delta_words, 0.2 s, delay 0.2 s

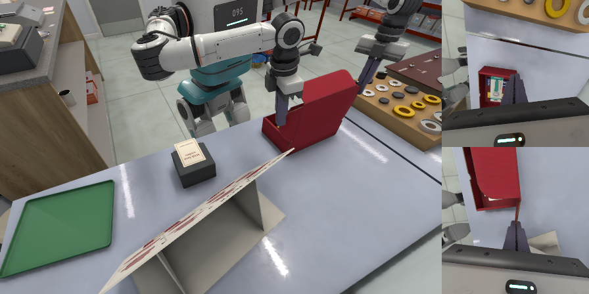R 170 421 504, 12 99 1, 20 -1 -98, 2. L 479 422 662, -9 99 -10, 70 -1 -71, 2. Base. Camera 603, -2 73 69, 100 3 0

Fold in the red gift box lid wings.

R right 16 away 5 cw 29 close 1 L left 13 near 9 ccw 28 close 2 B500500500
